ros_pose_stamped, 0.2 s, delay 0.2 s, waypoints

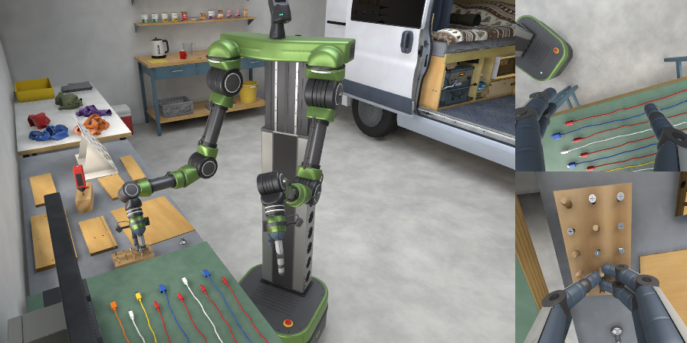R 567 -340 52, 0 0 -100, -54 -84 -1, 0, tips 0 -8 145, 12 9 146, -12 4 144. L 576 272 238, -3 4 -100, 82 57 -1, 125, tips 0 72 145, 12 -70 147, -12 -71 146. Base. Camera 1541 730 1045, -79 -43 -43, -48 88 -1
right_pose: {position: {x: 0.5666, y: -0.3395, z: 0.0523}, orientation: {x: -0.960, y: 0.279, z: -0.001, w: 0.003}}
right_gripper: {position: 0.0000}
right_thumb: {thumb_x: 0.0000, thumb_y: -0.0078, thumb_z: 0.1447}
right_index: {index_x: 0.0115, index_y: 0.0092, index_z: 0.1462}
right_middle: {middle_x: -0.0115, middle_y: 0.0036, middle_z: 0.1445}
left_pose: {position: {x: 0.5764, y: 0.2723, z: 0.2380}, orientation: {x: -0.461, y: -0.887, z: -0.008, w: 0.023}}
left_gripper: {position: 0.1251}
left_thumb: {thumb_x: 0.0000, thumb_y: 0.0717, thumb_z: 0.1453}
left_index: {index_x: 0.0115, index_y: -0.0702, index_z: 0.1466}
left_middle: {middle_x: -0.0115, middle_y: -0.0708, middle_z: 0.1464}
base: {forward: 0.0000, left: 0.0000, turn_left: 0.000}

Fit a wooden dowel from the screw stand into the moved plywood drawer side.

right_pose: {position: {x: 0.5665, y: -0.3401, z: 0.0725}, orientation: {x: -0.958, y: 0.286, z: 0.000, w: 0.002}}
right_thumb: {thumb_x: 0.0000, thumb_y: -0.0006, thumb_z: 0.1416}
right_index: {index_x: 0.0115, index_y: 0.0019, index_z: 0.1438}
right_middle: {middle_x: -0.0115, middle_y: 0.0017, middle_z: 0.1435}
left_pose: {position: {x: 0.5764, y: 0.2723, z: 0.2381}, orientation: {x: -0.461, y: -0.887, z: -0.014, w: 0.027}}
left_gripper: {position: 0.1252}
left_thumb: {thumb_x: 0.0000, thumb_y: 0.0716, thumb_z: 0.1453}
left_index: {index_x: 0.0115, index_y: -0.0698, index_z: 0.1466}
left_middle: {middle_x: -0.0115, middle_y: -0.0707, middle_z: 0.1465}
base: {forward: -0.0004, left: 0.0006, turn_left: 0.001}
